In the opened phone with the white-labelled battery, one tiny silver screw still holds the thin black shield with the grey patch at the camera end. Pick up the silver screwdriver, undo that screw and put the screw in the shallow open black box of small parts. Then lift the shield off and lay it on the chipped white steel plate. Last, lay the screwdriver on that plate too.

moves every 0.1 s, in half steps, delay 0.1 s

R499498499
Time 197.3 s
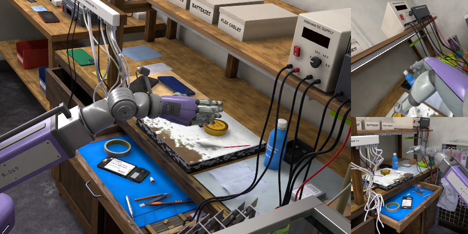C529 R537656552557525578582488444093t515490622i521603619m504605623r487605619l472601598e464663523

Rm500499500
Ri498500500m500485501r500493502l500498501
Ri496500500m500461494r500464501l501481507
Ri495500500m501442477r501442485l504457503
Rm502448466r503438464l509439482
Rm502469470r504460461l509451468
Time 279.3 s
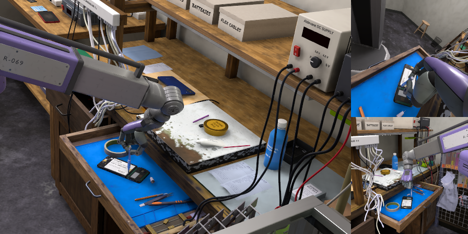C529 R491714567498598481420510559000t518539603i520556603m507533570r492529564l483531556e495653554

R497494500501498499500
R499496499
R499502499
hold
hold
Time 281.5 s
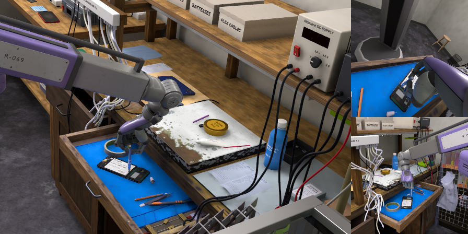C529 R491714567507598483403511520000t518539603i520556603m507533570r492529564l483531556e494653563

R499500499500450500500
R497500500500452500500
R496500499500456500500
R497500497500462500500
R499500496500472500500
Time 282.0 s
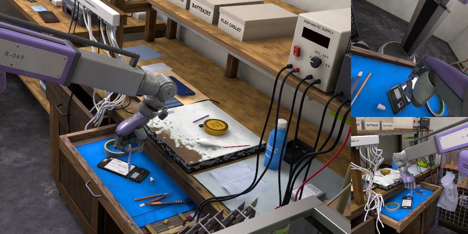C529 R491714567513598488403511478000t518539603i520556603m507533570r492529564l483531556e490653571

R499500499500484500500
hold
hold
hold
R499494499
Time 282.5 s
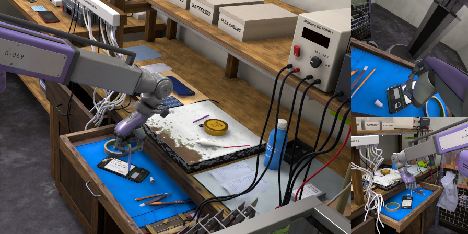C529 R491714567515598490407511466000t518539603i520556603m507533570r492529564l483531556e488653573

R499488499500502500500
R500488497500520500500
R501492499500544500500
R503496500500574500500
R503498500500594500500
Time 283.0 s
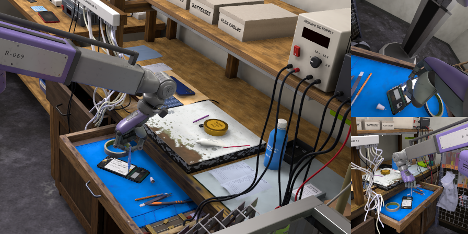C529 R491712567513598486402511485000t518539603i520556603m507533570r492529564l483531556e490652571

R503498500500606500500
R503498497501608499500
R503498497501608499500
R501498496501610499500
R501498496500608500500
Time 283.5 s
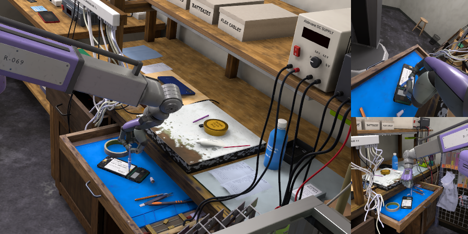C529 R491712567497598481428511569000t518539603i520556603m507533570r492529564l483531556e494652553

R500498494501610499500
R500498494501610499500
R500496494501610499500
R499498496501608499500
R497498494501610499500
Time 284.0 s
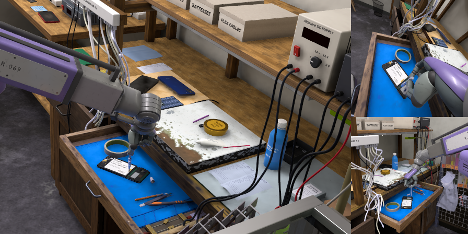C529 R491712567483598491515512598000t518539603i520556603m507533570r492529564l483531556e480650537

R497498494500608497500
R494498494499606499500
R496498496500588497500
R497498497500564497500
R499502499500536497500
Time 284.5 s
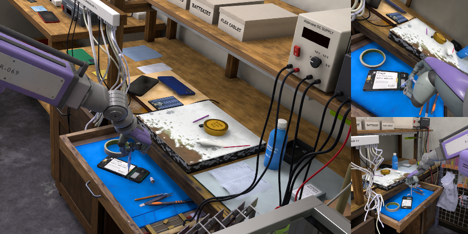C529 R491712566482598507584512553000t518539603i520556603m507533570r492529564l483531556e459649536

R499504499
R499508499
R499508499
R499504499500494500500
R499500499500486500500
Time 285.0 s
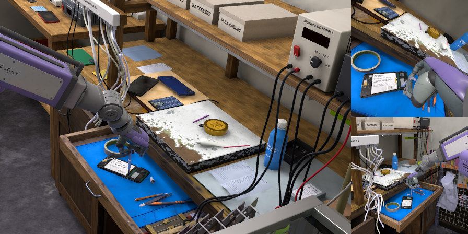C529 R491714566484598509589511544000t518539603i520556603m507533570r492529564l483531556e455650538

R499500499500472500500
R500500500500460500500
R501500499500452500500
R501500499500450500500
R500500500500450500500
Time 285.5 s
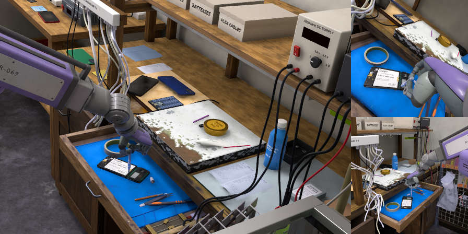C529 R491714566482598503572511568000t518539603i520556603m507533570r492529564l483531556e460650535

R500500500500450500500
R500500500500452500500
R500500500501452501500
R501500499501452501500
R501500499500450500500
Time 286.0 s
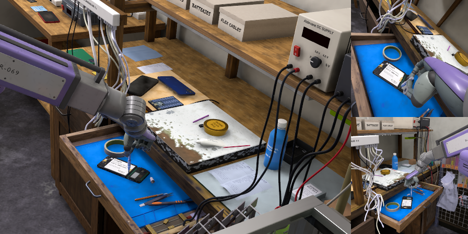C529 R491714566482598496537511592000t518539603i520556603m507533570r492529564l483531556e470651535

R500500500500450500500
R500500500500452500500
R500500500500452500500
R500500500499452501500
R500500500499452501500
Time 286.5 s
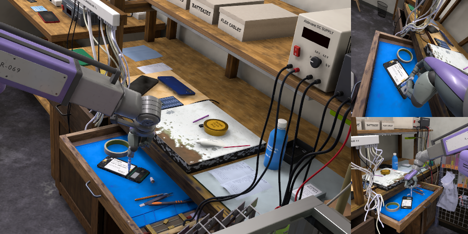C529 R491714567486598489496511599000t518539603i520556603m507533570r492529564l483531556e480652537

R500500500499450501500
R497500500500452500500
R497500500500452500500
R497500500500452500500
R500500500499452501500
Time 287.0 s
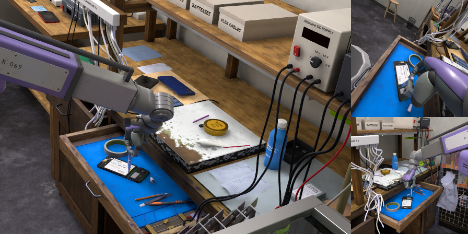C529 R491714567492598484455511589000t518539603i520556603m507533570r492529564l483531556e488652543

R500500500499452501500
R499500501500452500500
R497500500500452500500
R499500499500452500500
R499500499499450501500
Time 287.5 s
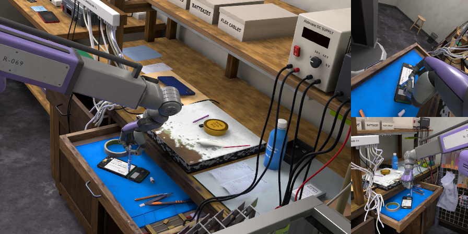C529 R491714567499598482422511562000t518539603i520556603m507533570r492529564l483531556e493653552

R497500500499452501500
R497500500500452500500
R497500500500452500500
R497500497500452500500
R497500497500452500500
